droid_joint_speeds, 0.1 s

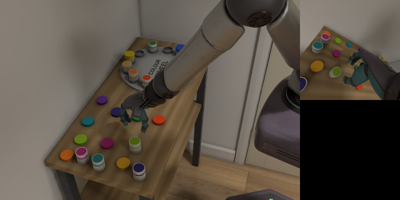R joints -61 46 -35 115 3 -4 40, 493 210 84, 0 0 -100, 100 -4 0, 48, tips 15 16 124, 24 78 125, 6 78 125, -10 40 66, -21 39 60. Torso joints 702. Base. Camera 11 785 848, 44 -60 -66, -83 -56 -4

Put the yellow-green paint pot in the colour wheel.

[-0.15, 0.18, -0.02, -0.04, 0.13, -0.04, 0.08, 0.50, 0.000, 0.000, 0.000, 0.000, 0.000, 0.000, 0.000, 0.000, 0.000, 0.000, 0.000, 0.000, 0.000, 0.000, 0.000, 0.001, 0.000, 0.000, 0.00]
